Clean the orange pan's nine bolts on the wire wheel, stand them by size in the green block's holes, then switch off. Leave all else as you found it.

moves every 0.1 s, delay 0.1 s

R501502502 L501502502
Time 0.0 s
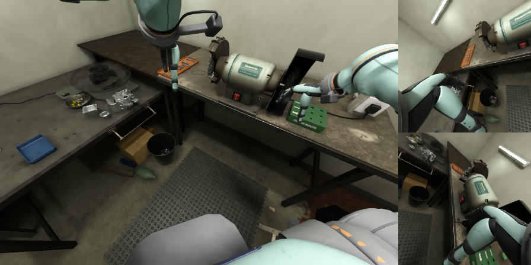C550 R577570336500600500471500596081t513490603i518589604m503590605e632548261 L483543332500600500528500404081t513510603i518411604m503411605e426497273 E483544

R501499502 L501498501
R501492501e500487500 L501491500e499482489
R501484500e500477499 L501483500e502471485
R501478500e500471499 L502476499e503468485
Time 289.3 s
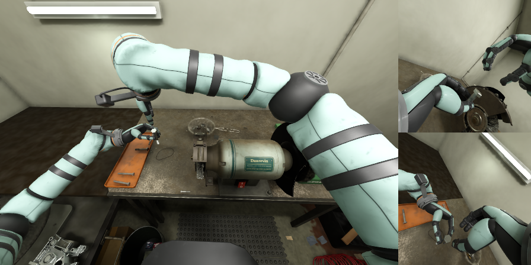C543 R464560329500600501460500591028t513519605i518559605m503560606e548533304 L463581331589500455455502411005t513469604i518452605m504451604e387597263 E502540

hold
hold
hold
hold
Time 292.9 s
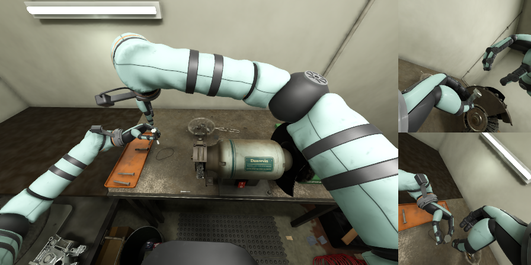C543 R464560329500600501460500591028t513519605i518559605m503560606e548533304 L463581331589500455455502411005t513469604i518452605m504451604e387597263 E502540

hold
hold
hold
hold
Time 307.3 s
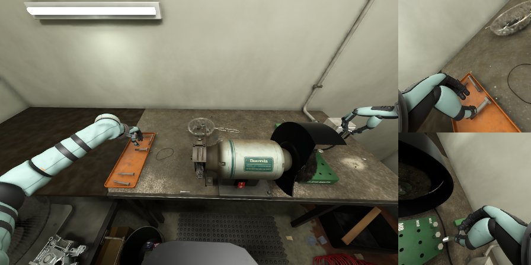C543 R637581334502600504451498587010t513528604i518549605m504552605e635559245 L428620360506600497497498400024t513479604i518442605m504443605e385582275 E502540

R506543493
R503537496
R501529498
R501522498
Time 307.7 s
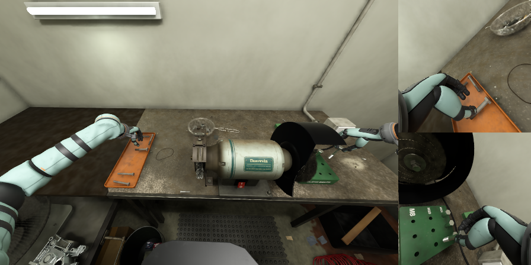C543 R640600331502600503451498587010t513528604i518549605m504552605e635568241 L428620360506600497497497400024t513479604i518442605m504443605e385582275 E502540

R500515499
R500510499
hold
hold
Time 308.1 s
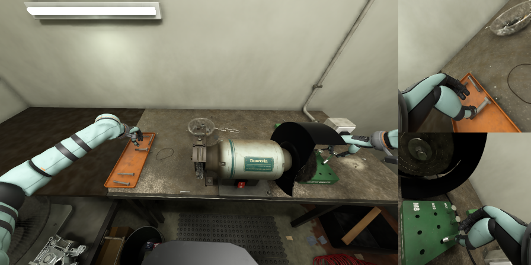C543 R640607331502600503451498587010t513528604i518549605m504552605e635572241 L428620360506600497497497400024t513479604i518442605m504443605e385582275 E502540

hold
R500501499
hold
R499501500
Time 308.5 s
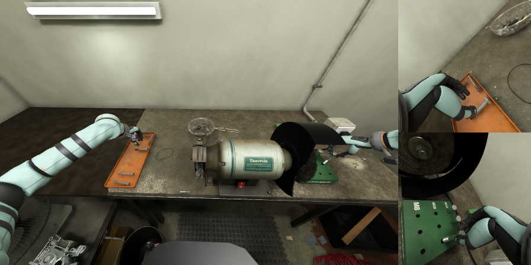C543 R640607331502600503451498587010t513528604i518549605m504552605e635572241 L428620360506600497497497400024t513479604i518442605m504443605e385582275 E502540

L499501499
R500500499
hold
hold
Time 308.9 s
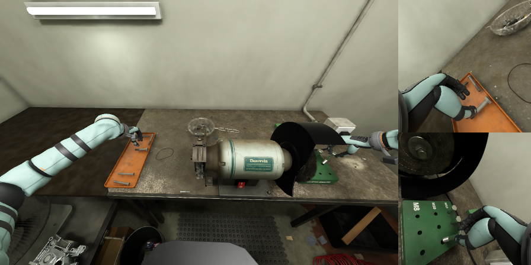C543 R639607331502600503451498587010t513528604i518549605m504552605e635572241 L427620360506600497497497400024t513479604i518442605m504443605e385582275 E502540

hold
hold
hold
hold
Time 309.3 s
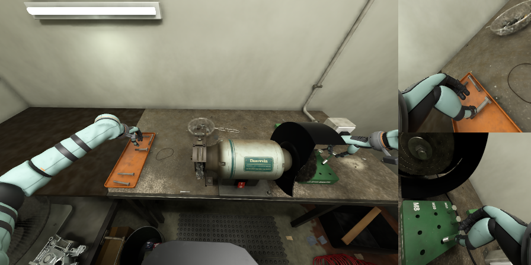C543 R639607331502600503451498587010t513528604i518549605m504552605e635572241 L427620360506600497497497400024t513479604i518442605m504443605e385582275 E502540

hold
hold
hold
hold
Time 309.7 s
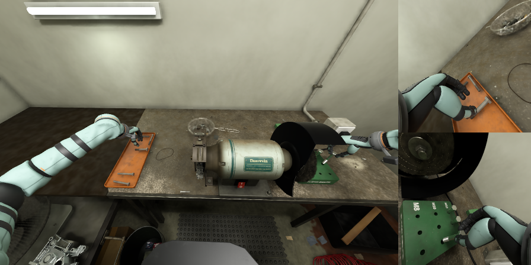C543 R639607331502600503451498587010t513528604i518549605m504552605e635572241 L427620360506600497497497400024t513479604i518442605m504443605e385582275 E502540

hold
hold
hold
hold
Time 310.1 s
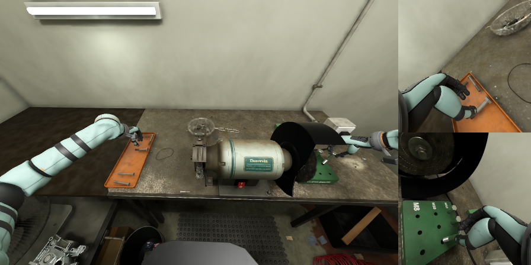C543 R639607331502600503451498587010t513528604i518549605m504552605e635572241 L427620360506600497497497400024t513479604i518442605m504443605e385582275 E502540

hold
hold
hold
hold
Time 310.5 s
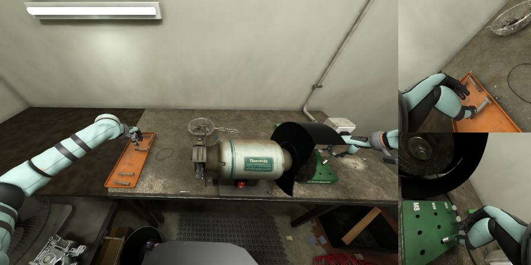C543 R639607331502600503451498587010t513528604i518549605m504552605e635572241 L427620360506600497497497400024t513479604i518442605m504443605e385582275 E502540

hold
hold
hold
hold
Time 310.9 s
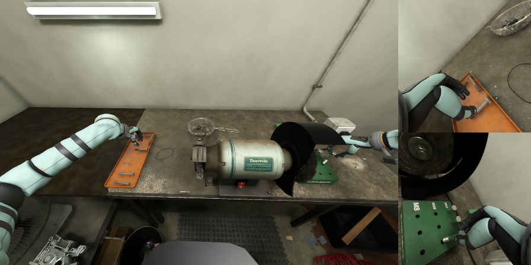C543 R639607331502600503451498587010t513528604i518549605m504552605e635572241 L427620360506600497497497400024t513479604i518442605m504443605e385582275 E502540

hold
hold
hold
hold
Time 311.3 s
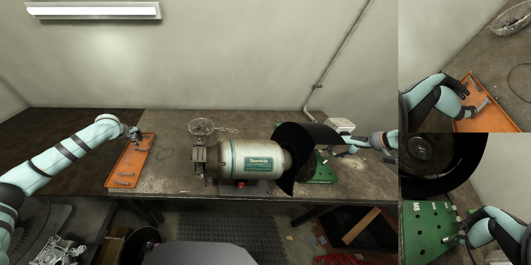C543 R639607331502600503451498587010t513528604i518549605m504552605e635572241 L427620360506600497497497400024t513479604i518442605m504443605e385582275 E502540

hold
hold
hold
hold
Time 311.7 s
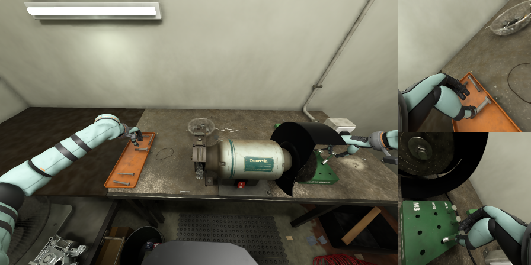C543 R639607331502600503451498587010t513528604i518549605m504552605e635572241 L427620360506600497497497400024t513479604i518442605m504443605e385582275 E502540

hold
hold
hold
hold
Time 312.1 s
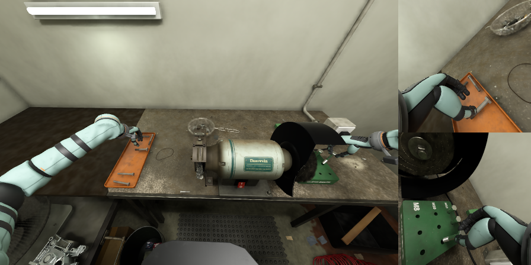C543 R639607331502600503451498587010t513528604i518549605m504552605e635572241 L427620360506600497497497400024t513479604i518442605m504443605e385582275 E502540

hold
hold
hold
hold
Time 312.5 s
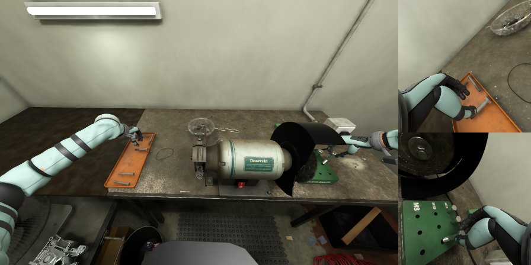C543 R639607331502600503451498587010t513528604i518549605m504552605e635572241 L427620360506600497497497400024t513479604i518442605m504443605e385582275 E502540

hold
hold
hold
hold
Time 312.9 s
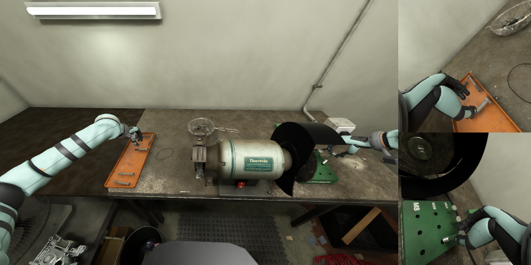C543 R639607331502600503451498587010t513528604i518549605m504552605e635572241 L427620360506600497497497400024t513479604i518442605m504443605e385582275 E502540

hold
hold
hold
hold
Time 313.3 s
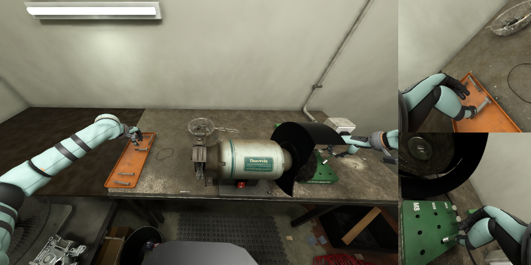C543 R639607331502600503451498587010t513528604i518549605m504552605e635572241 L427620360506600497497497400024t513479604i518442605m504443605e385582275 E502540

hold
hold
hold
hold
